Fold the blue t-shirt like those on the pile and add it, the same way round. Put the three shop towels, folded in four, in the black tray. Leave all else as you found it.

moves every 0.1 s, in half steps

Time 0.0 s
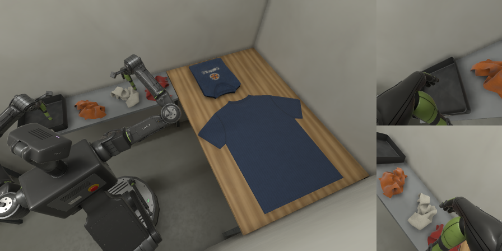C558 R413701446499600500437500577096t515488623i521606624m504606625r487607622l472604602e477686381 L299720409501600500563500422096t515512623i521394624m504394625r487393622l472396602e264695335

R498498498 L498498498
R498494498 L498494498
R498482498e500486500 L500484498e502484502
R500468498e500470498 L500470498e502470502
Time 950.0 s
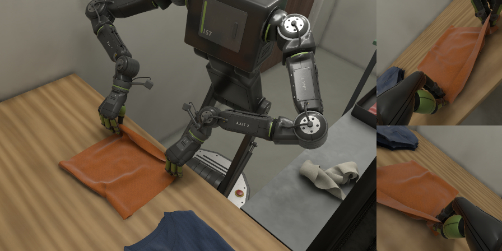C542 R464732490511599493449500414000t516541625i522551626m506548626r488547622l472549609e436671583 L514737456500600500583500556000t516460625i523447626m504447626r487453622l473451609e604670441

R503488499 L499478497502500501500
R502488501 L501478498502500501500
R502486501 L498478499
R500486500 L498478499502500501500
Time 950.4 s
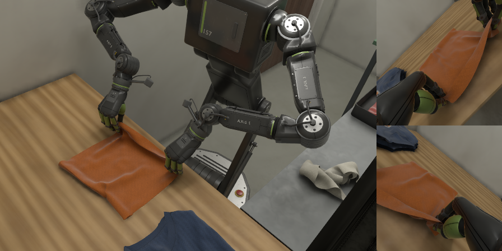C542 R465730490511599493449500414000t516541625i522551626m506548626r488547622l472549609e436671583 L514733455499600501583500556000t516460625i523447626m504447626r487453622l473451609e605668440

R500488500 L498480499504500502500
R500490500501498498500 L499480497
R503490499 L499484497
R502492501500500500500 L500488500
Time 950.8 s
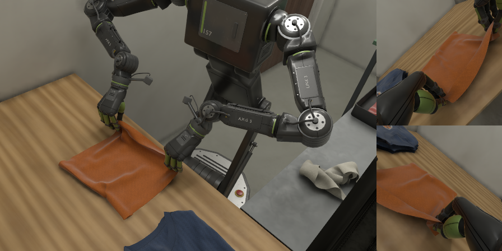C542 R464728490512599493449501414000t516541625i522551626m506548626r488547622l472549609e435670583 L513729455499600503583500556000t516460625i523447626m504447626r487453622l473451609e605666440

hold
R502496501 L502496501
hold
hold
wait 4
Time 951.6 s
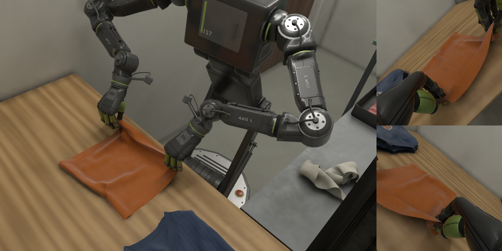C542 R464728490512599493449500414000t516541625i522551626m506548626r488547622l472549609e435669583 L513729455499600503583500556000t516460625i523447626m504447626r487453622l473451609e605666439

R501492498 L497492496501500503500
R499486497499500502500 L492484489
R496478495 L487476482498500504500
R494472495496502503500 L483470480
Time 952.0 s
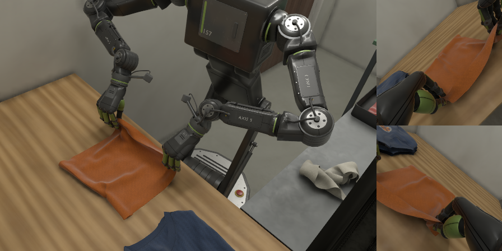C542 R463724489511599492449499414000t516541625i522551626m506548626r488547622l472549609e435669582 L510725452496600503583501556000t516460625i523447626m504447626r487453622l473451609e605665439

R495466493 L482464479498500504500e489476490
R497464494496502503500 L481460476498498504500
R495460493496502503500 L481458476498498504500
R495460493496502503500 L482458477498500504500
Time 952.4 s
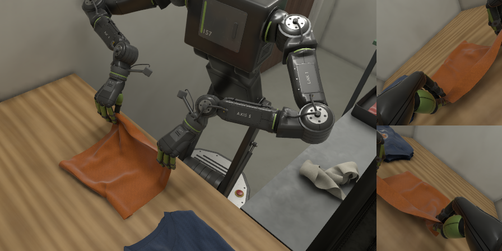C542 R462717487509599489448496415000t516541625i522551626m506548626r488547622l472549609e434667582 L506717447494600501582504557000t516460625i523447626m504447626r487453622l473451609e603660437

R497458494496502503500 L485458481497500505500
R497458494 L487456482499500506500
R497458496496500503500 L490456484
R497458496496502503500 L493456487498500504500
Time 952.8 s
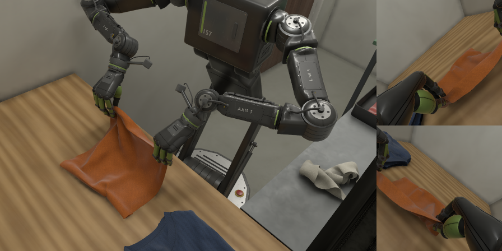C542 R461708486508599487447493415000t516541625i522551626m506548626r488547622l472549609e433664581 L503708443491600501582507557000t516460625i523447626m504447626r487453622l473451609e602656436

R497456496495502502500e494480495 L495456493497500505500
R500454496494502503500 L497454494496500507500
R499452497495502504500 L500452496495500506500
R500452496495502504500 L500452496495500506500
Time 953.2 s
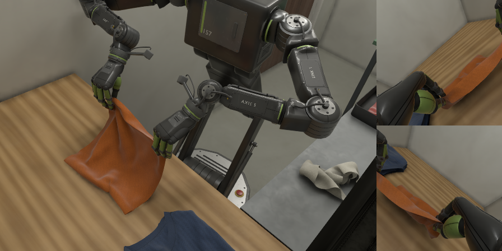C542 R460698484505598483446488417000t516541625i522551626m505547626r488547622l472549609e432660580 L502698441486599497582513556000t516460625i523447626m504447626r487453622l473451609e603653435

R499452497495502506500 L500450496496500507500e505474496
R499450497493502505500 L502452496497500505500
R501448498493502505500 L501450498496500507500
R500448500493502505500 L501448498496498507500
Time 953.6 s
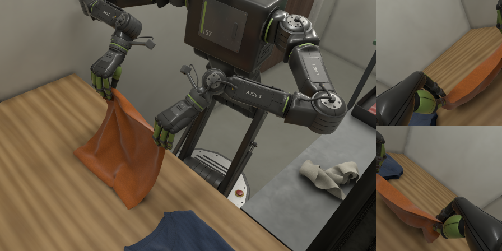C542 R459688483501598478445482418000t516541625i522551626m505547626r488547622l472549609e431658579 L501688440482598495581518556000t516460625i523447626m504447626r487453622l473451609e604648434

R501448498494500503500 L501448498495498506500
R500450500495502504500 L501448498495500506500i496523489
R503450499495502506500 L503450499495500506500
R504450500493502505500e496482491 L504450500496500507500
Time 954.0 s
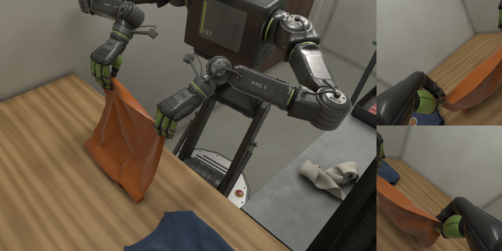C542 R459678483497596474445477420000t516541625i522551626m505547626r488547622l472549609e430655577 L501677439477597491579524556000t516459625i522446627m504448625r487453622l473451609e605644434

R504448502492502507500e496478491 L505452503495500509500
R503450504492502507500 L504450502494500508500
R505452503492502507500 L504450502494500508500
R505450503492502507500 L505450503495500509500
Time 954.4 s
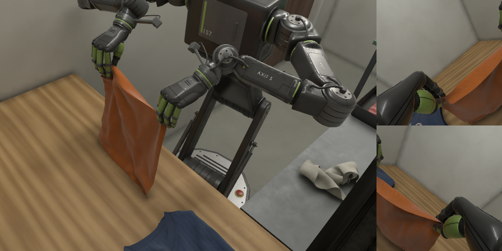C542 R459667483492594468445469422000t516541625i522551626m505547626r488547622l472549609e429651575 L502667439471595487578531555000t516459625i522446627m504448625r487453622l473451609e607641434

R505450503493502505500 L505450503495498509500e504478500
R507450504493502505500 L504452505494498508500
R506454505492502507500 L506454505494500508500
R504458505495502506500 L506458505496500507500
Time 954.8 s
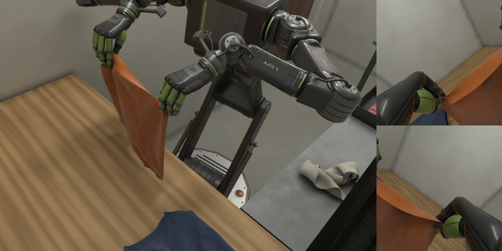C542 R460657483487592463446462425000t516541625i522551626m505547626r488547622l472549609e429648573 L502657440466592483575538554000t516459625i522446627m504448625r487453622l473451609e608637434

R504466505495502504500 L504466505497500505500
R505474503496502503500 L503476504495500504500
R504486502 L504486502
R502494501499500502500
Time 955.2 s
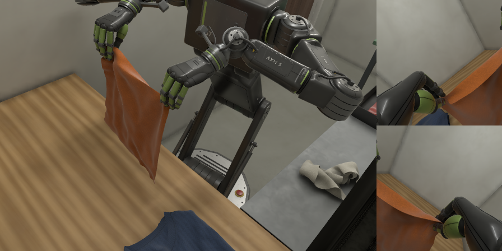C542 R460653484485591462445460426000t516541625i522551626m505547626r488547622l472549609e428646570 L503653440463591481574541553000t516459625i522446627m504448625r487453622l473451609e609636434

hold
hold
hold
hold
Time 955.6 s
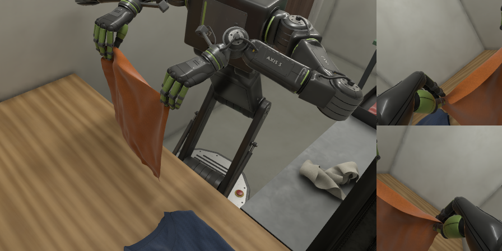C542 R460653484485591461446460426000t516541625i522551626m505547626r488547622l472549609e428646570 L503653440463591481574541553000t516459625i522446627m504448625r487453622l473451609e609636434

hold
hold
hold
hold
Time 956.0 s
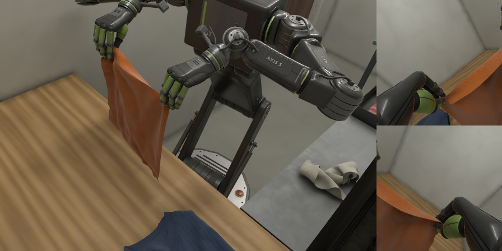C542 R460653484485591461446460426000t516541625i522551626m505547626r488547622l472549609e428646570 L503653440463591481574541553000t516459625i522446627m504448625r487453622l473451609e609636434

hold
hold
hold
hold
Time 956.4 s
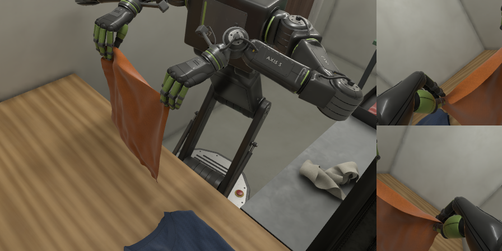C542 R460653484485591461446460426000t516541625i522551626m505547626r488547622l472549609e428646570 L503653440463591481574541553000t516459625i522446627m504448625r487453622l473451609e609636434

hold
hold
hold
hold
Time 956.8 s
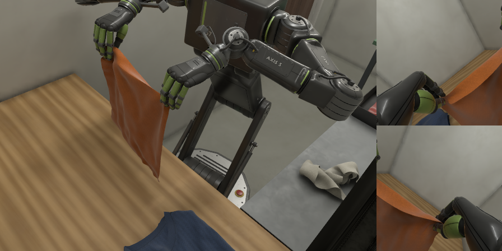C542 R460653484485591461446460426000t516541625i522551626m505547626r488547622l472549609e428646570 L503653440463591481574541553000t516459625i522446627m504448625r487453622l473451609e609636434

hold
hold
hold
hold
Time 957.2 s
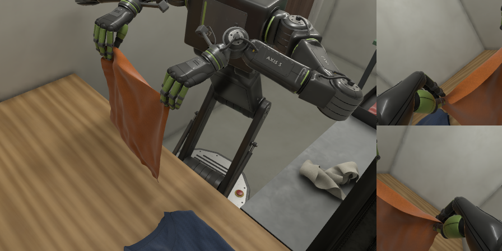C542 R460653484485591461446460426000t516541625i522551626m505547626r488547622l472549609e428646570 L503653440463591481574541553000t516459625i522446627m504448625r487453622l473451609e609636434

hold
hold
hold
hold
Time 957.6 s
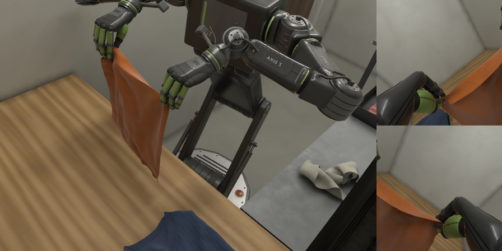C542 R460653484485591461446460426000t516541625i522551626m505547626r488547622l472549609e428646570 L503653440463591481574541553000t516459625i522446627m504448625r487453622l473451609e609636434

hold
hold
hold
hold
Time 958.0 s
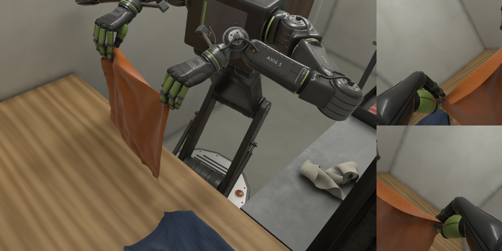C542 R460653484485591461446460426000t516541625i522551626m505547626r488547622l472549609e428646570 L503653440463591481574541553000t516459625i522446627m504448625r487453622l473451609e609636434

hold
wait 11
R504506505 L503506504
R505516507501500498500 L505514507503500499500
R507526508 L505524507504500497500
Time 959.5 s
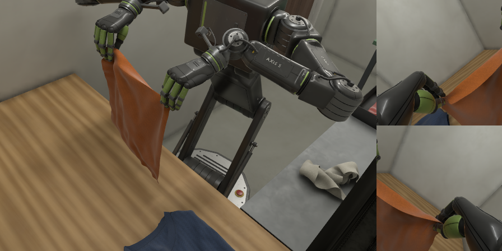C542 R461655484485591462445460426000t516541625i522551626m505547626r488547622l472549609e429646571 L503655441464591481574540553000t516459625i522446627m504448625r487453622l473451609e609636434

R506532505501498498500e501510516 L505530507502500496500
R503536504501498498500 L503536506502500496500
R501540503504500497500 L501540503502500496500
R496540498 L495542497
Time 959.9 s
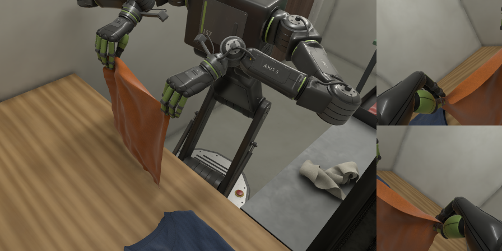C542 R461661485487592463445462425000t516541625i522551626m505547626r488547622l472549609e429649574 L503661441466592483575538554000t516459625i522446627m504448625r487453622l473451609e609640434

R491540491 L491540491
R485536485 L487536486e496516500
R482532482 L484532483e488512501
R481526481 L479526480e489512499
